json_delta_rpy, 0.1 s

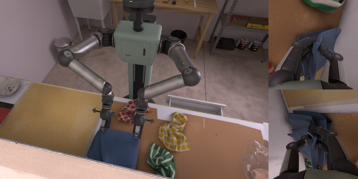R 607 -119 921, 66 -1 -75, -75 1 -66, 6, tips 0 -10 144, 23 1 144, 0 13 147, -23 6 146. L 604 105 923, 66 -1 -75, 75 -1 66, 6, tips 0 19 144, 23 2 145, 0 -5 148, -23 -1 145. Base. Camera 1030 170 1979, -60 -12 -79, -20 98 1

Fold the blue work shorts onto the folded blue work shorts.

{"right": {"position": {"x": -0.8, "y": 0.1, "z": -2.9}, "rotation": {"roll": 0.0, "pitch": -0.2, "yaw": 0.0}, "grip": 0.00}, "left": {"position": {"x": -0.9, "y": 0.1, "z": -2.9}, "grip": 0.00}}
